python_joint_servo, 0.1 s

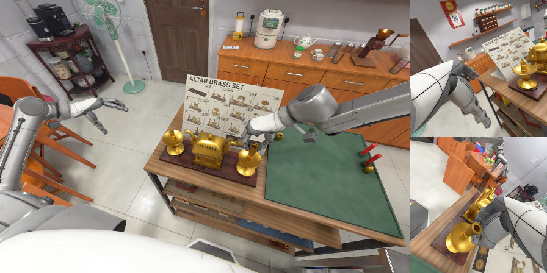R joints 108 48 -134 113 1 15 78, 505 -39 177, 0 0 -100, -8 100 0, 23, tips 15 27 135, 26 70 136, 7 64 136, -11 43 71. L joints -13 48 34 114 93 -69 -20, 466 524 177, 25 -38 -89, -88 30 -38, 104, tips 9 10 133, 25 -112 135, 6 -113 135, -11 -113 131. Torso joints 799. Base. Camera 127 26 652, 60 19 -78, 30 -95 0
right.servo_j([1.882, 0.846, -2.331, 1.974, 0.016, 0.256, 1.367])
right.gripper.move(0.023)
right.move_thumb(0.015, 0.027, 0.135)
right.move_index(0.026, 0.070, 0.136)
right.move_middle(0.007, 0.064, 0.136)
right.move_ring(-0.011, 0.043, 0.071)
left.servo_j([-0.236, 0.843, 0.601, 1.998, 1.620, -1.198, -0.347])
left.gripper.move(0.104)
left.move_thumb(0.009, 0.010, 0.133)
left.move_index(0.025, -0.112, 0.135)
left.move_middle(0.006, -0.113, 0.135)
left.move_ring(-0.011, -0.113, 0.131)
torso.move(0.799)
base.move(0.000, 0.000, 0.000)

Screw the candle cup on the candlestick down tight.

right.servo_j([1.875, 0.866, -2.331, 2.027, 0.043, 0.141, 1.421])
right.gripper.move(0.005)
right.move_thumb(0.016, 0.043, 0.131)
right.move_index(0.025, 0.060, 0.133)
right.move_middle(0.007, 0.058, 0.132)
right.move_ring(-0.011, 0.043, 0.069)
left.servo_j([-0.236, 0.843, 0.601, 2.000, 1.619, -1.197, -0.346])
